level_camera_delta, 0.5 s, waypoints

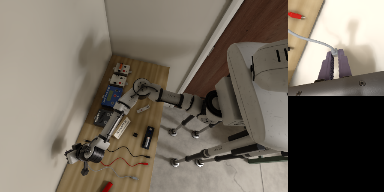R -313 865 96, -72 69 9, -61 -57 -54, 11. Base. Camera 1036, 7 89 45, 100 -8 0

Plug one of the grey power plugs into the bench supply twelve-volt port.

R522461572442556504489 B500500500
